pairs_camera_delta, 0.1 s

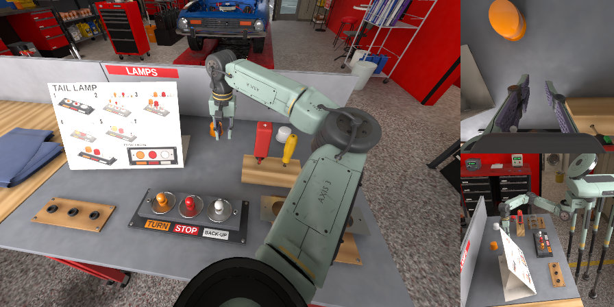R -24 -76 669, 0 71 71, 99 10 -10, 30. Base. Head 8 45. Camera 510, 0 -71 -71

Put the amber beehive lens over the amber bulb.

position x=-3 y=-11 z=+4 rotation rx=+0.0 ry=+0.7 rz=+0.7 grip=+40 | base forward=+0 left=+0 turn_left=+0.0 | head pan=+0.1 tilt=+0.0
